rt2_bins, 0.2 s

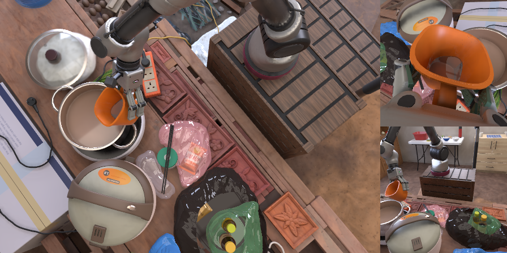R 741 -213 261, 50 36 -79, 9 -92 -37, 90. Camera 730 100 1308, -9 -13 -99, -78 62 -1

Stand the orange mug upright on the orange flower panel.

0 128 130 128 127 126 130 70
